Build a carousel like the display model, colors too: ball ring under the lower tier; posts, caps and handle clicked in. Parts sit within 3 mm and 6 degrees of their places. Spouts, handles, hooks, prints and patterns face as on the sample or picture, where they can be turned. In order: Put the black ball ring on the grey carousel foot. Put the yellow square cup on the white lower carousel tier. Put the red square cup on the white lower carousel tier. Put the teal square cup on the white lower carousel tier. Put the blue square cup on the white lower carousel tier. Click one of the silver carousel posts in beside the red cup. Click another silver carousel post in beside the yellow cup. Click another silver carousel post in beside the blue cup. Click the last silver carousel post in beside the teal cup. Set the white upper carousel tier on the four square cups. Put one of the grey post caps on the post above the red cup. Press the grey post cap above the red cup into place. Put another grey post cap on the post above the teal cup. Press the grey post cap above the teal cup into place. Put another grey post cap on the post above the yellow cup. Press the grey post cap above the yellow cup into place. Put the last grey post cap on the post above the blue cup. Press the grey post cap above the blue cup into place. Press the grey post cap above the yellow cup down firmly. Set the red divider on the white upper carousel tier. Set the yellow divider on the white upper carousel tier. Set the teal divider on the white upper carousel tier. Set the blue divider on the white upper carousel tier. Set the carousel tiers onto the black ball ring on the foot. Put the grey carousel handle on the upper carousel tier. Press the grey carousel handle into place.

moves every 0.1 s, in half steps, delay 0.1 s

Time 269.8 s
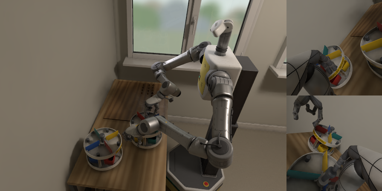C536 R518725498495600497403494476022t514523634i517576634m507547580r489544571e535689594 L491725438500600500585500448065t512490634i525409635m507409635r489457571e585666376

R505510507t499492500i500519503
R501492506t499490500i500524501
R499478506t498489500i500528499
R503466522502498498500t498489500
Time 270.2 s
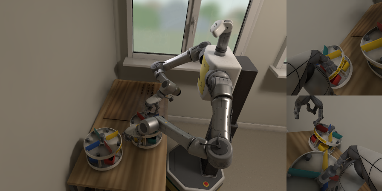C536 R518724499499600499403499476041t513514634i516596637m507547580r489544571e534687593 L491725437500600500585500448065t512490634i525409635m507409635r489457571e585666376

R512462547500494502500t498489500i500504499
R515470575498490504500t498489500i499500500e503480580
R513484591497488506500t498489500i499502501e514482603
R509494598497486508500t498489499i500506499e528488616
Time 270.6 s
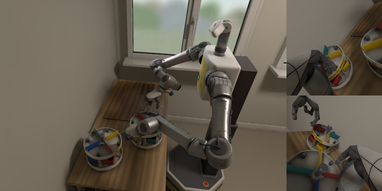C536 R520717510496600498404496471060t510500634i516605635m507547580r489544571e535684609 L491725438500600500585500448065t512490634i525409635m507409635r489457571e585666376

R509496598497486508500t499492499i501506499e540488618
R511494597497486508500e548484619
R513494595497486508500i500502500e558480618
R511496577499490506500e551480595
